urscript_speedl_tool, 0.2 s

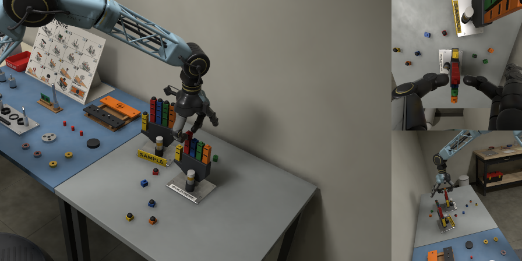R 39 823 1124, 3 100 4, 60 -5 80, 29, tips 0 -28 158, 30 113 167, 0 24 160, -30 109 169. Base. Camera 1022, 4 58 81, 100 -7 0

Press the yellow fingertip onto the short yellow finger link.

speedl(in_tool([0.001, -0.005, -0.016, 0.00, 0.00, 0.00]), a=5)
rq_move(207)
set_thumb([0.000, 0.009, 0.005])
set_index([0.000, 0.025, -0.023])
set_middle([0.000, -0.007, 0.002])
set_ring([0.000, 0.035, -0.026])
set_base([0.000, 0.000, 0.00])
